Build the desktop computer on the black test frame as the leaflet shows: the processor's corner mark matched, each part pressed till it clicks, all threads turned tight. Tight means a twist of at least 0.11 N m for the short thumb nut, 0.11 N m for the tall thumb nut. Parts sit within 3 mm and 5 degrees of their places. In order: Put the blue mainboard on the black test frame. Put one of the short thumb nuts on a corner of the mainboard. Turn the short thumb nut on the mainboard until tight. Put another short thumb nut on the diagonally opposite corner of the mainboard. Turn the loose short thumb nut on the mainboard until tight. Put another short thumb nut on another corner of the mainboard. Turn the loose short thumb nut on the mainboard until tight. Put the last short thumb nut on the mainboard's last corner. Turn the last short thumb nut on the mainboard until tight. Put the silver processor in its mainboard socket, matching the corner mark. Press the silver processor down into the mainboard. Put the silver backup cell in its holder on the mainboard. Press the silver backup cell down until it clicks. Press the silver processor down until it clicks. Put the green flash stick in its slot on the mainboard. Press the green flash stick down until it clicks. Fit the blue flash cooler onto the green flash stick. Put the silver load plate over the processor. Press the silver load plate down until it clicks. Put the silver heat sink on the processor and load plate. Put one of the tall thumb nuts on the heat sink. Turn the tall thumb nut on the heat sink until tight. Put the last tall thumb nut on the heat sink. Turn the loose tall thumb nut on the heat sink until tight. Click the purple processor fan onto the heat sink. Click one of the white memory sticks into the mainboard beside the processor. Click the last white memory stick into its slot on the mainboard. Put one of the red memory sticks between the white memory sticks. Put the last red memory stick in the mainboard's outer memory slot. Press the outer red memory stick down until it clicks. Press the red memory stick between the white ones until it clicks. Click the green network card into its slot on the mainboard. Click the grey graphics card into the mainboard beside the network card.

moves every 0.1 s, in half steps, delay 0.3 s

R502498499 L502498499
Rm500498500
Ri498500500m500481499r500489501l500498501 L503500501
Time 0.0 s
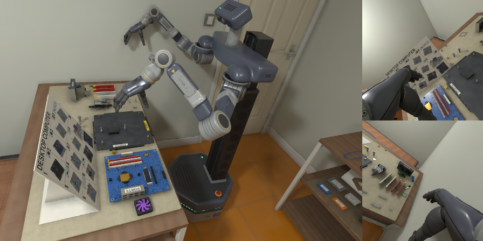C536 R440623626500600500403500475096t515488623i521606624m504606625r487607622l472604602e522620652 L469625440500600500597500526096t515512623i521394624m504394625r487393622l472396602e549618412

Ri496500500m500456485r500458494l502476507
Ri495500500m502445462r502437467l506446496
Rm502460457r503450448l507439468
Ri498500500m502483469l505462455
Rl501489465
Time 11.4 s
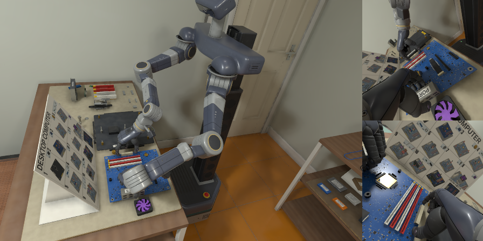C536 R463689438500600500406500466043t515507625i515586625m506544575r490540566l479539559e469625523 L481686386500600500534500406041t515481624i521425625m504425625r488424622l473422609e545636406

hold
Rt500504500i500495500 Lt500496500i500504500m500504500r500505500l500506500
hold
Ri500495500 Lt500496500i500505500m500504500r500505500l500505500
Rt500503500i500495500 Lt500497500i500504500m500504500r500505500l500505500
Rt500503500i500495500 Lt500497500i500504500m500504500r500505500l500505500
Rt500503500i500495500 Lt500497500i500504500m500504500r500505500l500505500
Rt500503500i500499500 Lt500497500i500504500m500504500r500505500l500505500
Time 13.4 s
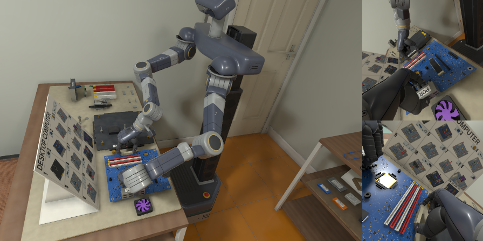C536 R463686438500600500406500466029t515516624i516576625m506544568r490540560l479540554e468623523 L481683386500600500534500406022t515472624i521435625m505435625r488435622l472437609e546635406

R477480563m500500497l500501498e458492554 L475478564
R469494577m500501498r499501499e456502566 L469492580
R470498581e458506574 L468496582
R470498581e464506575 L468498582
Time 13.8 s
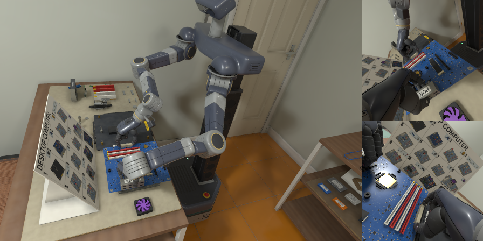C536 R461677444499600500406499466029t515516624i516576625m506544565r491541557l478541552e461620531 L478674392500600500534500406022t515472624i521435625m505435625r488435622l472438609e547635406

R470500579t505541486r500502499e469506577 L470498581
R470500579e473502579 L470498581
R471500580e477500582 L470498581
R470498581e482500583 L468496582
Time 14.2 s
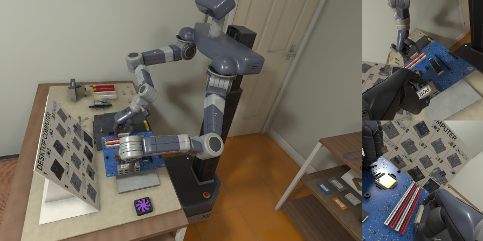C536 R454677462499600500406499466029t515516624i516576625m506545563r490542556l478541551e453621548 L471674409500600500534500406022t516472624i521436625m505435625r488435621l472438609e546640409

R469498580e488500584 L467496581
R469500580e493498586 L467496581
R471500580e499498587 L470498581
R471500580e503496587 L470498581
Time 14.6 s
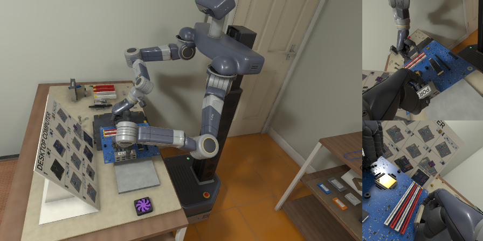C536 R447677479499600500406499466029t515516624i516576625m506545563r490543556l478541551e449621566 L464674427500600500534500406022t516472624i521436625m505435625r488435621l472438609e541644412

R470500579e509496588 L469496580
R471498576e514494585 L470496579
R472498573e518490580 L471496576
R478500560e518492564 L476496561
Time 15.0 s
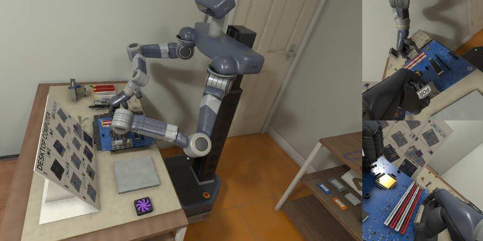C536 R440677496499600500406500466029t515516624i516576625m506545563r490543556l478541551e450620586 L457674444500600500534500406022t516472624i521436625m505435625r488435621l472438609e534645415

R487500540e513494541 L485498542
R496498521 L493498523
R500498507
Rt507541486
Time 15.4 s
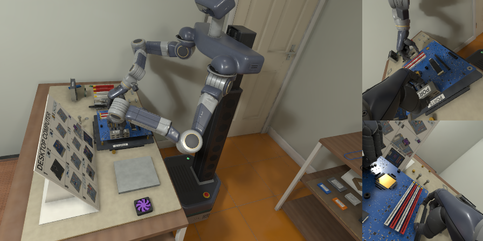C536 R434677511499600500406500466029t515516624i516576625m506545563r490543556l478541551e454618600 L451674459500600500534500406022t516472624i521436625m505435625r488435621l472438609e528645418

hold
hold
hold
hold
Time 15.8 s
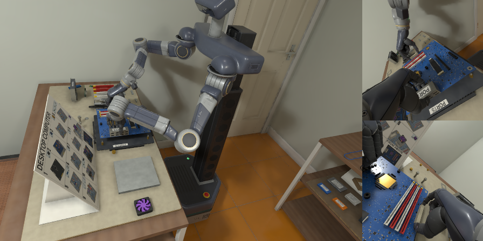C536 R433677513499600500406500466029t515516624i516576625m506545563r490543556l478541551e455618601 L451674461500600500534500406022t516472624i521436625m505435625r488435621l472438609e528645419

hold
R505500497 L502498499
R505502497 L501500497
R505506497499500498500 L501504497
R504510495 L501506497500500500500
R504512495 L501508497
R505512497 L502508499
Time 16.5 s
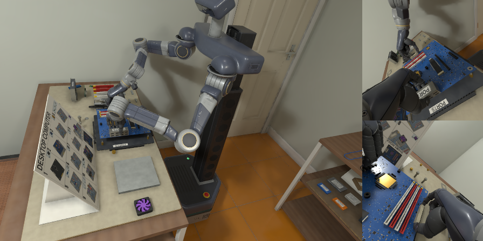C536 R433678513500600500406500466029t516516624i516576625m506545563r490543556l478541551e455619601 L451675460500600500534500406022t516472624i521436625m505435625r488435621l472438609e528646419

R503508498 L503506501t503461482
R503504498
hold
hold
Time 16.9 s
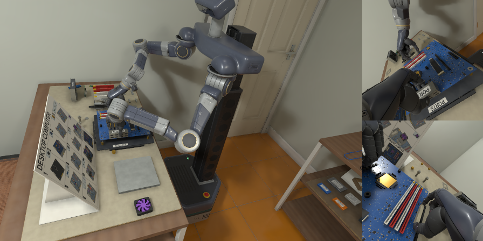C536 R433680512500600500406500466029t516516624i516576625m506545563r490543556l478541551e455620600 L450677460500600500534500406022t516472624i521436625m505435625r488435621l472438609e528646419

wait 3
R504502500 L503500501
R504504500 L503504501
R503510498 L502508499
R503514498 L502512499
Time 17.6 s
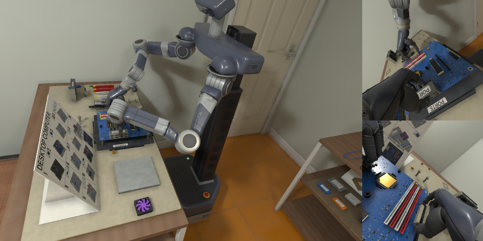C536 R433681512500600500406500466029t516516624i516576625m506545563r490543556l478541551e455621601 L450678460500600500534500406022t515472624i521436625m505435625r488435621l472438609e528647419

R503516498 L503514501
R503514498 L503512501
R503510498 L502508499
R503506498 L502504499
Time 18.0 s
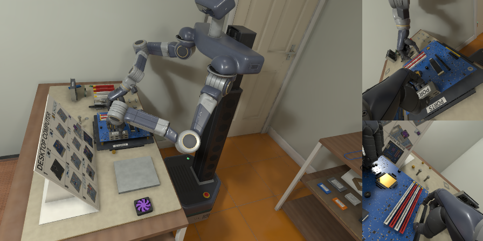C536 R433684512500600500406500466029t516516624i516576625m506545563r490543556l478541551e455622600 L450681460500600500534500406022t515472624i521436625m505435625r488435621l472438609e529648420

R503504498
L503498501
hold
hold
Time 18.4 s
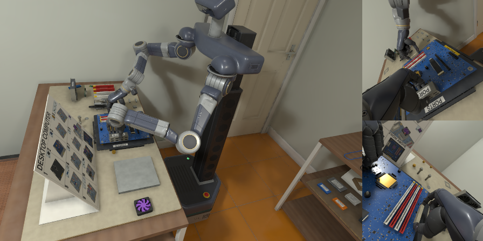C536 R433686512500600500406500466029t516516624i516576625m506545563r490543556l478541551e456623600 L450683460500600500534500406022t515472624i521436625m505435625r488435621l472438609e529649421

hold
Rt502522496i501477495 Lt502479493i499511497m500506498r500503499
Rt501500500i500499500 Lt499500500i500501500m500501500r500501500
Rt500499500i500502500 Lt500501500i500499500m500499500r500498500l500498500
R504500500500502500500t501498500i501503500 Lt500502500i500497500m500497500r500497500l500497500
Rt501497500i501503500 Lt500502500i500496500m500496500r500496500l500495500
Rt500492499i500507500m500499503r500499502l500499502 Lt500506500i500493500m500493500r500493500l500489500
R501500502t500494500i500508500m500500506r500496503l500499504 Li500495500l500490500
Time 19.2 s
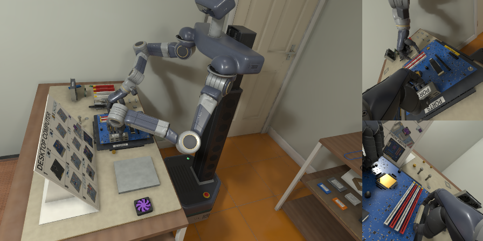C536 R433686512500600500406500466033t515514625i516579625m506545563r490543556l478541551e456624600 L450683460500600500534500406026t515475624i521434625m505434625r488434622l472437609e529649421

Rt499497500i499508500m500500506r500499505l500499503 Lt500503500
Rt500501500i499505500m500500506r500499503l501499505 Li500499500
Ri499503500m500499505r500501505 Lt500499500m499500500
Rt500501500m500499504l501499504
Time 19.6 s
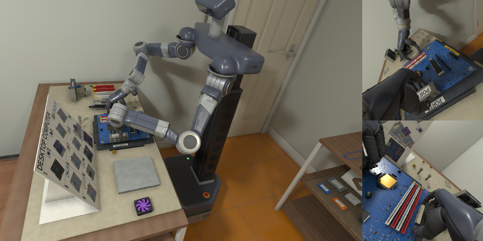C536 R434686512500600500406500466043t516507624i516586625m506544567r490541558l478540554e456624600 L451682460500600500534500406038t515481624i521428625m505427625r488427622l472426609e529649421

Rr500501503l500500502
Ri499499499r500500502
Ri500498500m500500501r500499502l500500501
Ri500495500
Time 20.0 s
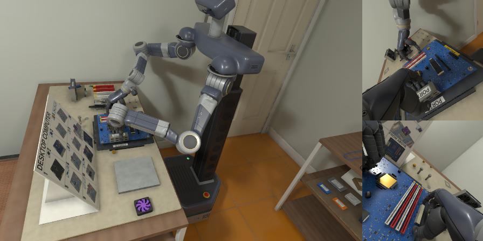C536 R434686512500600500406500466043t515509624i515590625m506543573r490541564l479539559e456624600 L451683460500600500534500406038t515480624i521427625m504427625r488427622l472425609e529649421

Rt501520498i502479499m500500499r500499500l501500499
Rt503540491i504461493m500500497r500500497l501500497
Rt500496500i500502500m500501500r500500501l501500500
Rt499491500i499507500m500500501r500500501l500500501
Rt499490500i499508500m500500502
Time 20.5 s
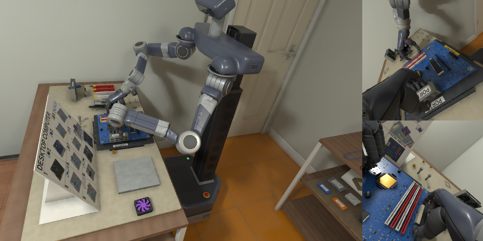C536 R434686512500600500406500466030t516516624i516579625m506543574r490540565l479539559e456624600 L451683460500600500534500406037t515480624i521427625m504427625r488427622l472425609e529649421

Rt499495500i499506500
Rt500499500
R501494502t501501500 L501494502
R503486501e496490498 L501486502
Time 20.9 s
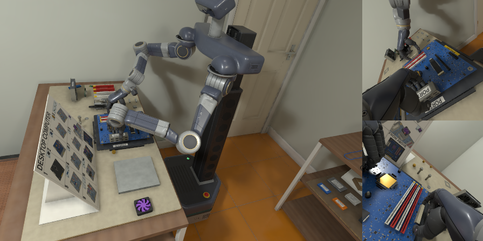C536 R434686512500600500406500466041t515508624i515585625m506543574r490540566l479539559e456624600 L451683460500600500534500406037t515480624i521427625m504427625r488427622l472425609e529649421

R502474499t500501500i500498500e493478500 L501472502
R502460499 L503458501
R501458502 L503458501
R503468501i501499500 L503470501e491482489
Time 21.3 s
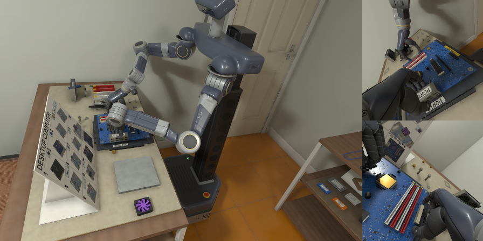C536 R434684512500600500406500466042t516509624i514587625m506544574r490540566l479539559e455621600 L450681460500600500534500406037t515480624i521427625m504427625r488427622l472425609e528648420

R501480502 L501480502
Ri500499500
hold
L502500499
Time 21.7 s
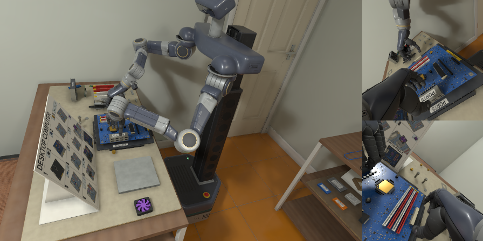C536 R434676512500600500406500466040t515509624i515585625m506544574r490540566l479539559e454618600 L451673460500600500534500406037t515480624i521427625m504427625r488427622l472425609e527644418

hold
hold
hold
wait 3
R502498499
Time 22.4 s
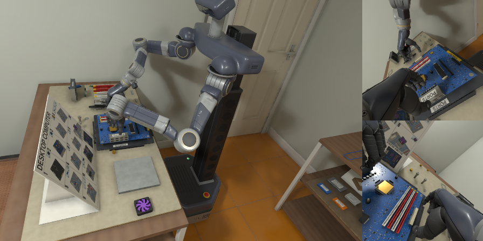C536 R434676512500600500406500466040t515509624i515584625m506544574r490540566l479539559e454618600 L450673460500600500534500406037t515480624i521427625m504427625r488427622l472425609e527644418

L502500499
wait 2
L503498501
Li500499500
Lt500503501i499495501m500504498r500501500
Lt500513502i498484502m501517487r500513494l501506499
Lt500524500i496475500m502528467r501530476l505523491
Lt500527498i495475497m502523459r502531456l507536469
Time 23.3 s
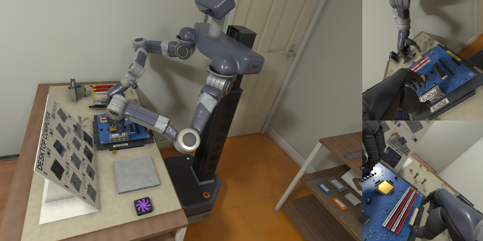C536 R434676512500600500406500466040t515509624i515584625m506544574r490540566l479539559e454618600 L451673459500600500534500406038t515480624i521427625m504427625r488427622l472425609e527644418

Lt500520497i496484497m502511466r501517458l505527458
Lr501504474l501511463
Lm500500493
Ll500500494
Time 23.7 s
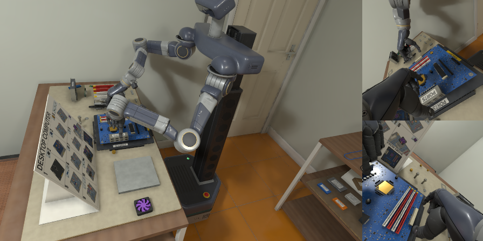C536 R434676512500600500406500466040t515509624i515584625m506544574r490540566l479539559e454618600 L451673459500600500534500406064t515506625i516399625m506456586r489460586l478457588e527644418

Lt501496501i500509501r500499496l501500498
R503488501 L501500497500492500500t501489501i500516499
R500472504 L500502493500480500500t500487501i500515496
R499448522e503468521 L501504486500464500500t500488498i500514487
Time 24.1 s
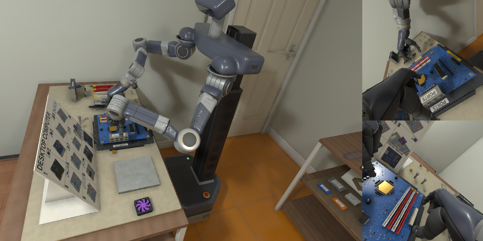C536 R434676512500600500406500466040t515509624i515584625m506544574r490540566l479539559e454618600 L451673459500600500534500406071t515512623i515395624m506457575r490460570l478461561e527644418

R498432543e513460546 L499506479500450500500t500489493i501513485
R495442578e536468579 L498508478498442501500t500488485i501511488
R490462608e562474607 L498508478498438501500t500490485i501510495
R487472622e583478616 L497508476500436500500t501489489i501508499
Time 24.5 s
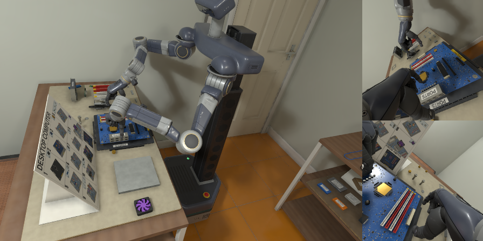C536 R433668515500600500406500466040t515509624i515584625m506544574r490540566l479539559e456612605 L450673457501600500552500415044t515496623i515418616m506457575r490459567l479461560e533647418

R488476624e597482607 L498508473500436500500t501489495
R488478624e606488590 L498508473498436501500t501493499i500501500
R489478621e610486578 L498508473499436503500t500495498i501508497m500500498r500500498l500499499
R488478619e609486561 L498508473501436502500t500502500i500501500m500500499r500500499l500499500e508522521
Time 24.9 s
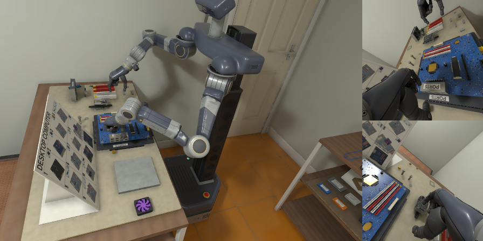C536 R431659539500600500406500466040t515509624i515584625m506544574r490540566l479539559e473607629 L449676451501600500586499448023t516482607i517430608m506457575r490459567l479461560e540653419

R489480609e597490545 L498510473500436500500t500498500
R493484581 L497508476500438500500t501493498i501505498r500500499l500500499
R496492551 L498516478500442500500t502483494i503516492m500500497r500500497l500500497
R497494523 L497534483500458500500t500500501i499498501m500500501r500500501l500501500
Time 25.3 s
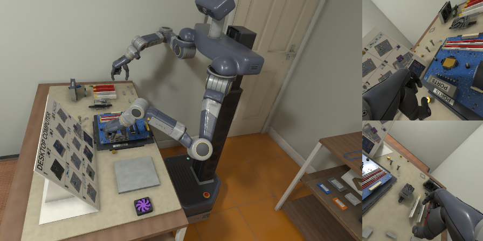C536 R429655565500600500406500466040t515509624i515584625m506544574r490540566l479539559e498605643 L448677445500600500600500495016t517477606i517434607m506457573r490459566l479460559e543658424

L500552488499476498500l500500501
L501548495497488499500t499508503i498489504r500500502
L502528499498496501500
L502512499
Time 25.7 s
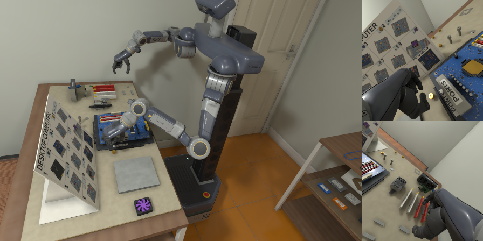C536 R428653575500600500406500466040t515509624i515584625m506544574r490540566l479539559e503605644 L447684441500600501595500531005t518468605i518439606m506457573r490460565l478461558e543662429

R503500501
hold
hold
hold
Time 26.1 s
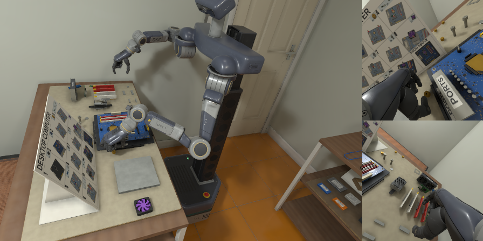C536 R428653575500600500406500466040t515509624i515584625m506544574r490540566l479539559e503605644 L447689441500600500594500535014t517474606i517432607m506457574r490460566l478461559e544664431

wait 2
L503504498
L503510498
L503520498e508502502
L503526498
L503524498
